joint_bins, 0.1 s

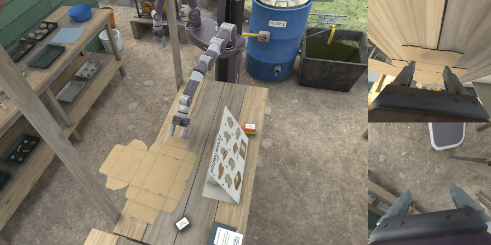R joints 17 8 20 127 1 22 -18, 331 -267 165, 4 0 -100, 0 100 0, 94. L joints 22 94 -7 29 -7 25 10, 722 474 45, 56 29 -77, -46 89 0, 70. Torso joints 777. Base. Camera 1187 1310 1288, -34 -55 -76, -79 61 -8

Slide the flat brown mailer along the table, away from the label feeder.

128 128 128 128 128 128 128 255 128 129 128 127 128 129 128 190 128 128 128 128
